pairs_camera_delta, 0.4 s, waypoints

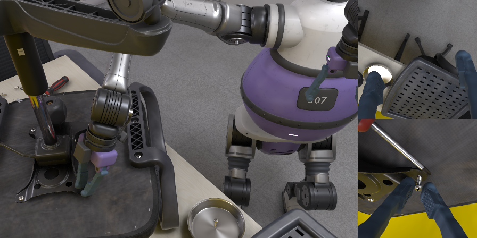R -212 152 828, -35 84 42, 65 54 -54, 11. L 362 -53 851, -1 71 70, 100 5 -4, 100. Camera 895, 1 -71 -70

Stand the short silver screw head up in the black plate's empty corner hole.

R: position x=-1 y=+4 z=+4 rotation rx=+0.0 ry=+0.0 rz=-0.1 grip=-11 | L: position x=+0 y=+0 z=+0
